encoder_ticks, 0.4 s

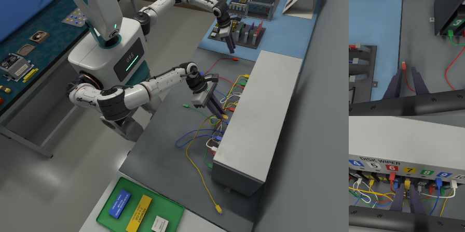R joints 117 11 -113 91 82 -66 84, 589 -17 187, 56 -1 -83, -2 -100 0, 16. L joints 74 85 -73 104 79 -73 30, 474 489 97, 34 6 -94, 18 -98 0, 30. Torso joints 317. Base. Camera 712 -481 968, -33 41 -85, 88 46 -13
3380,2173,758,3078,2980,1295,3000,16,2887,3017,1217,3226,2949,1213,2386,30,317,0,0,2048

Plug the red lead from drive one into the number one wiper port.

3370,2172,758,3060,2975,1302,2986,0,2840,3018,1191,3197,2934,1288,2370,30,318,0,0,2048
